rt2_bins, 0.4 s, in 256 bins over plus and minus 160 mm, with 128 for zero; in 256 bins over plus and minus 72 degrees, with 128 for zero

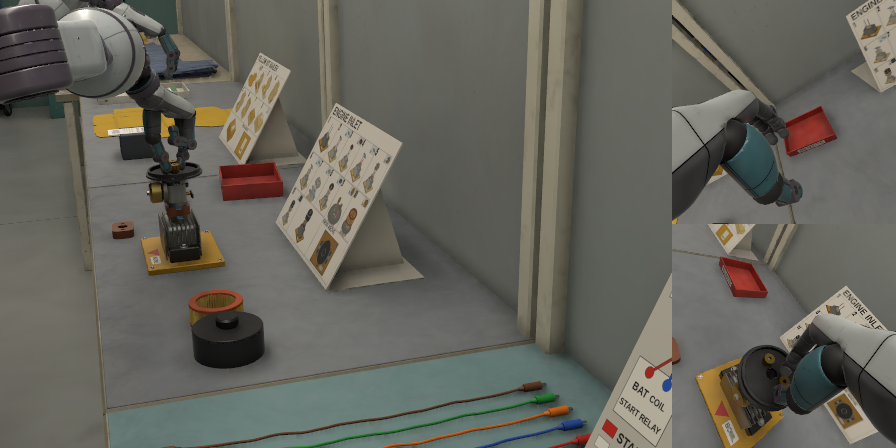R 590 -107 202, 0 -1 -100, 85 53 -1, 4, tips 23 41 153, 24 77 155, 9 56 79. L 607 360 314, 0 0 -100, -100 0 0, 70, tips 21 -13 153, 34 -103 155, 9 -103 154. Base. Camera 382 -1827 628, 28 91 -31, 95 -31 -3

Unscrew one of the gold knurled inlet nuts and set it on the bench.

0 128 128 128 129 128 152 237 128 125 128 127 131 128 128 128 128 128 128 128 128 128 128 104 128 128 128 128 128 128 128 128 128 128 128 128
